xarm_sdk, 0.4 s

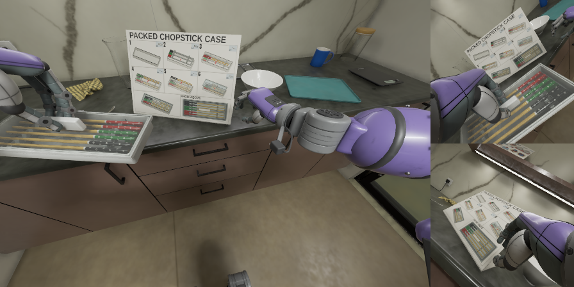R 517 -194 281, 62 19 -77, 73 22 64, 25, tips 15 26 124, 23 67 126, 7 66 125, -10 40 66. L 441 195 394, 0 0 -100, -92 39 0, 7, tips 16 -33 125, 21 -55 125, 5 -55 124, -13 -53 122. Base. Head -14 49. Camera 181 -19 555, 64 -16 -75, -25 -97 0
right.set_servo_cartesian([517.0, -193.9, 280.9, 139.9, 0.1, 106.8])
right.set_gripper_position(224)
right.move_thumb(15.2, 26.4, 124.1)
right.move_index(23.4, 67.1, 125.5)
right.move_middle(6.6, 66.4, 125.4)
right.move_ring(-9.8, 39.9, 66.4)
left.set_servo_cartesian([441.1, 195.2, 394.1, -180.0, -0.2, -113.1])
left.set_gripper_position(61)
left.move_thumb(16.1, -33.1, 124.6)
left.move_index(21.1, -55.4, 125.0)
left.move_middle(4.6, -54.5, 124.3)
left.move_ring(-12.8, -53.1, 121.5)
base.move(0.0, 0.0, 0.0)
head.move(-14.4, 48.7)

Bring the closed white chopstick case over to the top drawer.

right.set_servo_cartesian([516.4, -194.0, 281.3, 139.9, 0.1, 106.8])
right.set_gripper_position(221)
right.move_thumb(15.4, 26.4, 124.0)
right.move_ring(-9.7, 40.0, 66.7)
left.set_servo_cartesian([440.4, 195.2, 395.2, -180.0, -0.2, -113.1])
left.set_gripper_position(0)
left.move_thumb(17.6, -50.4, 119.0)
left.move_index(20.4, -44.4, 120.3)
left.move_middle(4.8, -49.3, 121.6)
left.move_ring(-12.6, -51.5, 120.9)
base.move(-1.5, 8.8, 0.1)
head.move(-14.3, 48.7)
